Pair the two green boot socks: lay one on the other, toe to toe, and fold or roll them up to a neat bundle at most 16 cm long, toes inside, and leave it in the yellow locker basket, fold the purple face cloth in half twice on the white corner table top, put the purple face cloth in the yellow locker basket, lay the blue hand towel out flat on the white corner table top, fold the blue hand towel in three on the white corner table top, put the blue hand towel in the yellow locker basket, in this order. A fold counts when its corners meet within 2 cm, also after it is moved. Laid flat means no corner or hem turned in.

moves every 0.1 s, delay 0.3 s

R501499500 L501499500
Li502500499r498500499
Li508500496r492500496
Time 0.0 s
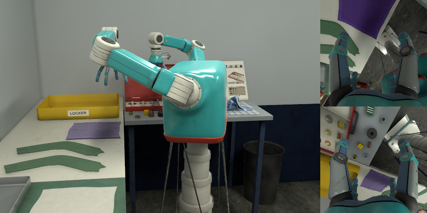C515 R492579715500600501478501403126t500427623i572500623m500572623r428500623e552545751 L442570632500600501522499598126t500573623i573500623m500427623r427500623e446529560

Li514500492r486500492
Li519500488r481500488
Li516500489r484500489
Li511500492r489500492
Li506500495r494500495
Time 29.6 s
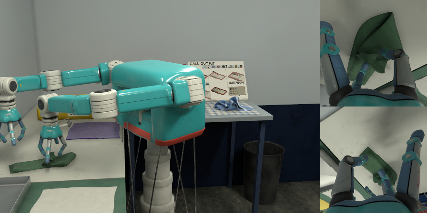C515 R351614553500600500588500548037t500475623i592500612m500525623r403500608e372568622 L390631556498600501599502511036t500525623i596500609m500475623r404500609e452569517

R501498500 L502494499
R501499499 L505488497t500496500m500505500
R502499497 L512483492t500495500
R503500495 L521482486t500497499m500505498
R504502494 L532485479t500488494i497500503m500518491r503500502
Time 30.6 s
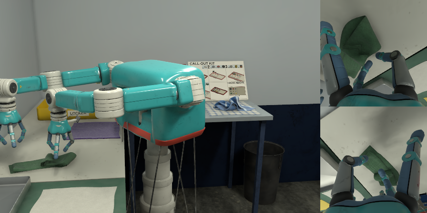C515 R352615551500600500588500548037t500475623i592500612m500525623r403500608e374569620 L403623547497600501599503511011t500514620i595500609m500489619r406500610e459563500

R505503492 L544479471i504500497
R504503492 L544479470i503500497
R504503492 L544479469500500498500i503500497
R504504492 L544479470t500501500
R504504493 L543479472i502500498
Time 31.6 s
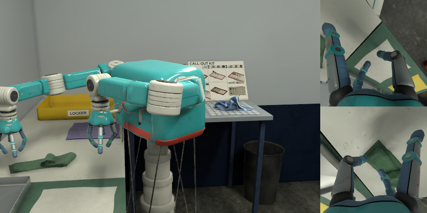C515 R355621542499600500587500548037t500475623i592500612m500525623r403500608e379571611 L450604514499600500599501511024t500519623i592500612m500481623r404500609e505551466

hold
hold
R501503500501500499500
R501508500501500498500
R500516500502500496500
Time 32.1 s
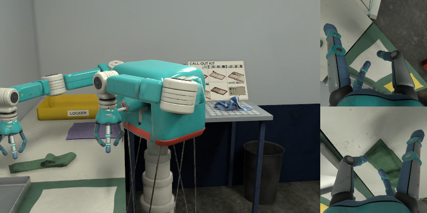C515 R356621541499600500587500548037t500475623i592500612m500525623r403500608e379571610 L455602511500600500599500511025t500519623i592500613m500481623r404500608e511549465

R499521500502500496500
R500521500501500497500
R501518500
R501513501
R500507501
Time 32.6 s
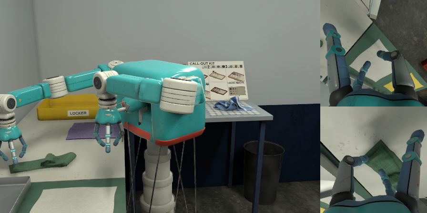C515 R356628541504600503587495548037t500475623i592500612m500525623r403500608e382573606 L455602511500600500599500511025t500519623i592500612m500481623r404500608e511549465

R500502500
hold
hold
R501498501
hold
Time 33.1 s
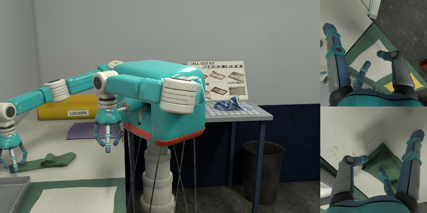C515 R356635541506600503587494548037t500475623i592500612m500525623r403500608e384577604 L455602511500600500599500511025t500519623i592500612m500481623r404500608e511549465

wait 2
R501499500
R501501501
R501503501
R501503501
R501503500
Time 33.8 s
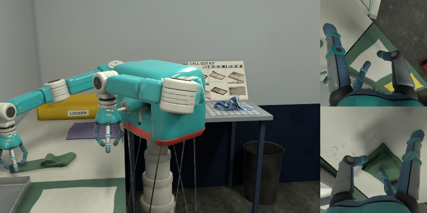C515 R356635541506600503587494548037t500475623i592500612m500525623r403500608e384577605 L455602511500600500599500511025t500519623i592500612m500481623r404500608e511549465

R501503500
R501503501
R501502501
R501503501
hold
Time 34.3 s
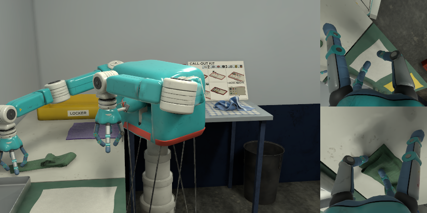C515 R356637541506600503587494549037t500475623i592500612m500525623r403500608e384578604 L455602511500600500599500511025t500519623i592500612m500481623r404500608e511549465

Rt500504500m500495500
hold
Rt500504500
Rt500504500m500496500
Rt500504500m500496500
hold
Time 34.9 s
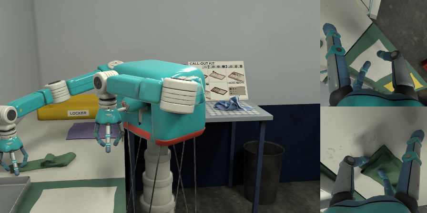C515 R356638541505600503587494549031t500478623i592500612m500523623r403500608e384578604 L455602511500600500599500511025t500519623i592500612m500481623r404500608e511549465

Rt500504501m500496501
Rt500504501
Rt500504501m500497501
Rt500505500m500496500
R500503501t500505500m500496501
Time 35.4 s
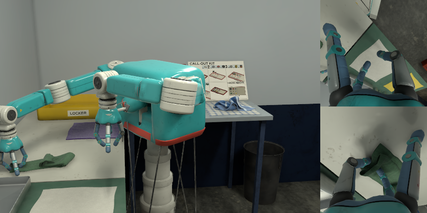C515 R356638541505600503587494549021t500483623i592500612m500518622r403500608e384578604 L455602511500600500599500511025t500519623i592500612m500481623r404500608e511549465

Rt500505500m500496501
Rt500505500m500496501
Rt500506499m500502500
Rt500506499
Rt500506499
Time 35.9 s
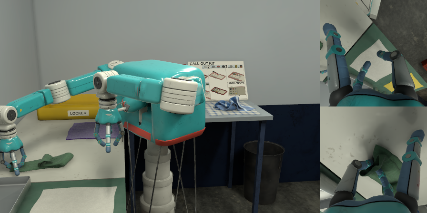C515 R356638541506600503587494549009t500490624i592500612m500513623r403500608e385578604 L455602511500600500599500511025t500519623i592500612m500481623r404500608e511549465

Rt500506500
Rt500506500m500502501
Rt500504499m500501501
Rt500513491i503500498m500483491r502500502
Rt500523481i501500500m500468478r504500504
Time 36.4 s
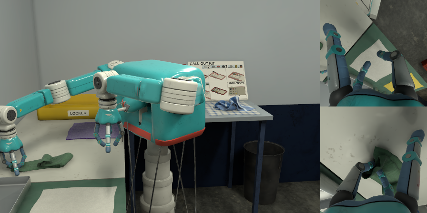C515 R356638541505600503587494549005t500496624i592500612m500514622r403500608e385578604 L455602511500600500599500511025t500519623i592500612m500481623r404500608e511549465

Rt500529472i497500502m500461465r505500504
Rt500528473i494500504m500462466r506500505
Rt500528474i494500504m500462467r505500504
Ri497500502r505500504
Rr505500504
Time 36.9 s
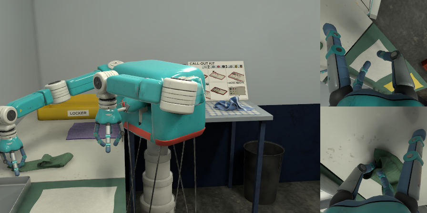C515 R356638541505600503587494549001t500499623i592500612m500513621r407500611e385578604 L455602511500600500599500511025t500519623i592500612m500481623r404500608e511549465

Ri501500499r505500503
R501501501r503500502
R502496501500501501500
R504490502500501502500r503500502
R506482503499500503500
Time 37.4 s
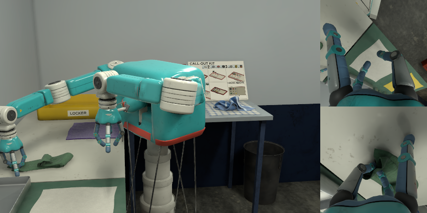C515 R356638541506600503587494549000t500499622i582500619m500513621r414500617e385578604 L455602511500600500599500511025t500519623i592500612m500481623r404500608e511549465

R508476503498500503500r502500501
R508478503498501503500
R506485502
R503492502r502500501
hold
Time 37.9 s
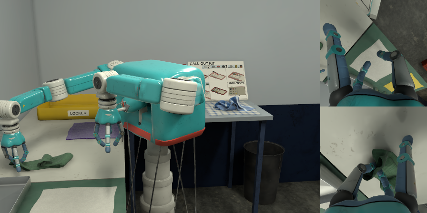C515 R358632542502600502588498548000t500499622i581500620m500513621r418500619e380576610 L455602511500600500599500511025t500519623i592500612m500481623r404500608e511549465

Rr503500501
Rr502500501
R501499500r502500501
Rr503500501
hold
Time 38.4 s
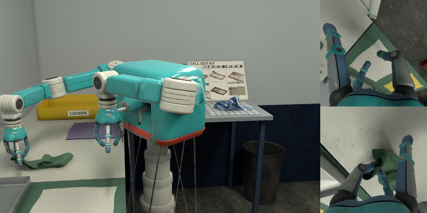C515 R360628542500600501588499547000t500499622i581500620m500513621r421500620e379575612 L455602511500600500599500511025t500519623i592500612m500481623r404500608e511549465

hold
Rr502500501
hold
R504496501
R508492503500501501500
R515485505500503500500
R523480507499504500500
R529478508499506500500
R533479510500508500500
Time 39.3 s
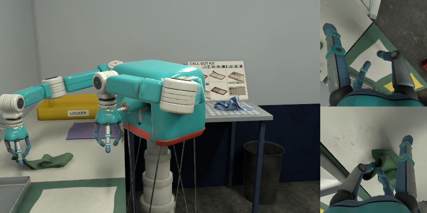C515 R362626543500600501589500546000t500499622i581500620m500513621r425500622e377574614 L455602511500600500599500511025t500519623i592500612m500481623r404500608e511549465

R535483510500509500500
R537489511501510499500
R538497512501510499500
R537504511500510500500
R534511510500508500500
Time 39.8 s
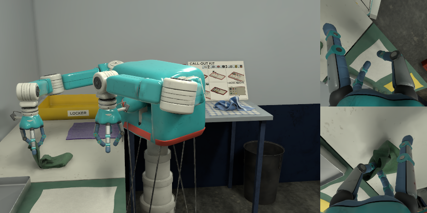C515 R376617547499600499593501536000t500499622i581500620m500513621r425500622e374572619 L455602511500600500599500511025t500519623i592500612m500481623r404500608e511549465

R529516509500506499500
R524519508500504499500
R519519506
R513515504
R508510502i502500499
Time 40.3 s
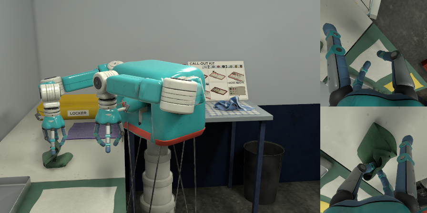C515 R395621552500600500598500520000t500499622i581500620m500513621r425500622e374577621 L455602511500600500599500511025t500519623i592500612m500481623r404500608e511549465

R505504501t500523480i506500496m500466474r496500498
R505500501t500509491i512500492m500478489r488500494
R504499502t500492499i510500493m500496500r483500490
R504499502t500491501i513500490m500499502r485500490
R504498501t500487500m500507502r489500491
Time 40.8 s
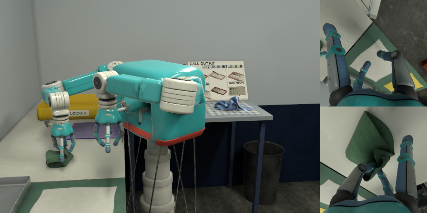C515 R401629554500600500598500519000t500499622i581500620m500513621r425500622e375582621 L455602511500600500599500511025t500519623i592500612m500481623r404500608e511549465

R504498501t500491500i506500495m500505502r493500494
R504498501t500491500m500508501
R504499501t500498500m500503500
R504499501t500495501m500507500
R504498501t500499500m500502499
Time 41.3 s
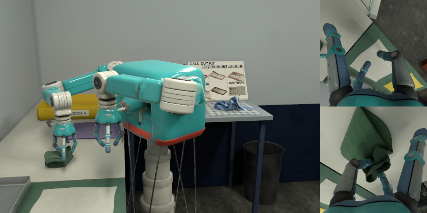C515 R403629554500600500598500519016t500485623i595500609m500514623r406500610e375582621 L455602511500600500599500511025t500519623i592500612m500481623r404500608e511549465

R504498501t500493500m500508500
R504498501t500495500m500506500
R503499501
R502499501
hold
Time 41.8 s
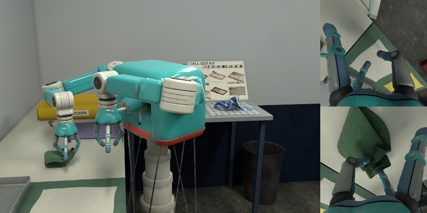C515 R405629555500600500598500519027t500479623i596500609m500520623r404500609e375582621 L455602511500600500599500511025t500519623i592500612m500481623r404500608e511549465

hold
hold
hold
R500493500
R499488500t500496500m500504500
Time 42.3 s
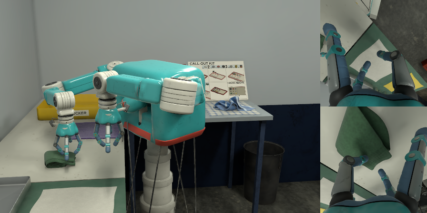C515 R405629555500600500598500519037t500475623i596500609m500525623r404500609e376582621 L455602511500600500599500511025t500519623i592500612m500481623r404500608e511549465

R497485500500496500500t500488500m500512500
R496487500500489501500t500489500m500511500
R495495500500478501500e499498501
R495502500500468500500
R495501499500463500500
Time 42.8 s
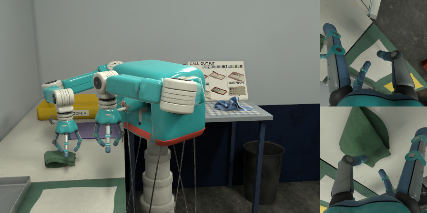C515 R405625555500600500598500521044t500471623i596500609m500529623r404500609e375580620 L455602511500600500599500511025t500519623i592500612m500481623r404500608e511549465

R494497499499461500500
R494493499499462500500
R493490499499462500500
R493489499500461501500
R493490499500461501500
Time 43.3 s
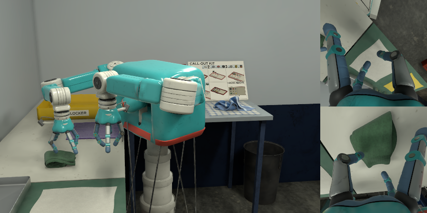C515 R402624554500600500571500571060t500463623i596500609m500537623r404500609e374578621 L455602511500600500599500511025t500519623i592500612m500481623r404500608e511549465

R493490499499464500500
R492490500499468500500
R494491500500476500500
R497493500500484500500
R499496500500492500500
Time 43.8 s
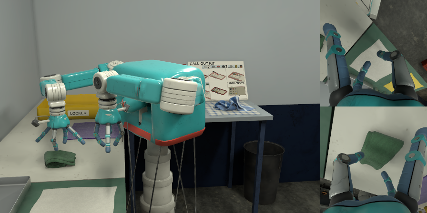C515 R397620553500600500508500600060t500463623i596500609m500537623r404500609e373573621 L455602511500600500599500511025t500519623i592500612m500481623r404500608e511549465

hold
hold
hold
R501504501
R501509502
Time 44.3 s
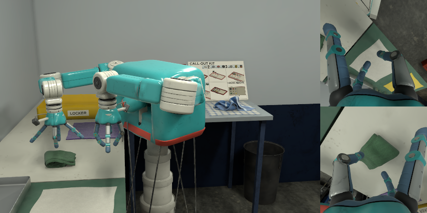C515 R395617553500600500482500598060t500463623i596500609m500537623r404500609e373571622 L455602511500600500599500511025t500519623i592500612m500481623r404500608e511549465

R502517502499499500500
R502521502
R502522502
R502519502
R501513501
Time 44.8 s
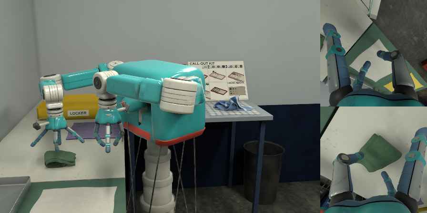C515 R396623554500600499481500598060t500463623i596500609m500537623r404500609e373573622 L455602511500600500599500511025t500519623i592500612m500481623r404500608e511549465

R501507501
R501502500
R501500500
hold
hold
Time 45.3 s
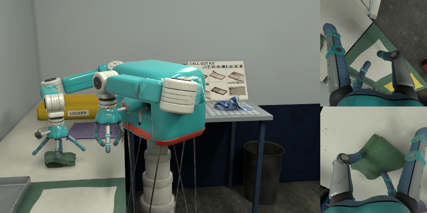C515 R396631554500600499481501598060t500463623i596500609m500537623r404500609e373578623 L455602511500600500599500511025t500519623i592500612m500481623r404500608e511549465

R501499501
R501501501
R500502501
R500502500
R501502500
R501502500
R501502501
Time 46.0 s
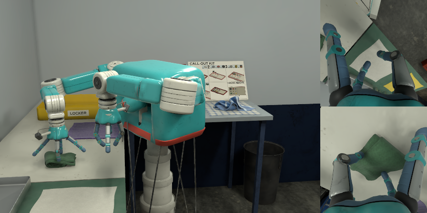C515 R396632554500600499481501598060t500463623i596500609m500537623r404500609e374579623 L455602511500600500599500511025t500519623i592500612m500481623r404500608e511549465

R501502501
R501502501
R500502500
R500502500t500505500m500495500
R501502500
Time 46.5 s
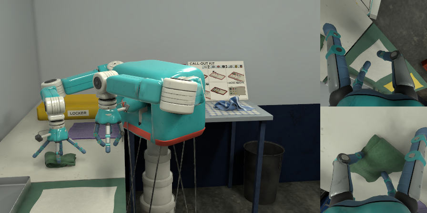C515 R396634554500600499481501598060t500463623i596500609m500537623r404500609e374580623 L455602511500600500599500511025t500519623i592500612m500481623r404500608e511549465

R501501501t500505500m500495500
R500501501t500505500m500495500
R500502500t500506500m500495500
R501502500t500506500m500495500
R501502500t500506500m500494500
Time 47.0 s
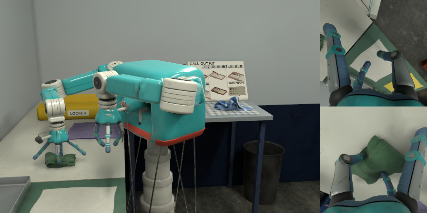C515 R396635554500600499481501598052t500468623i596500609m500533623r404500609e374581623 L455602511500600500599500511025t500519623i592500612m500481623r404500608e511549465

Rt500506500
Rt500506500m500494500
R500501501t500506500m500494500
Rt500507499
R501502501t500507499m500494499
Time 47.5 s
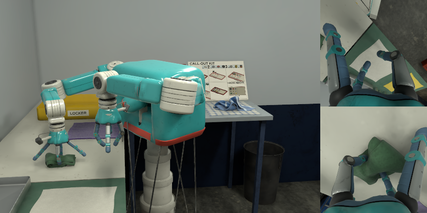C515 R396636554500600499481500598040t500475624i596500609m500528623r404500609e374581623 L455602511500600500599500511025t500519623i592500612m500481623r404500608e511549465

Rt500507499m500494499
Rt500506499m500499499
Rt500506500m500499500
Rt500507497m500491497
Rt500518489i498500502m500473487r504500503
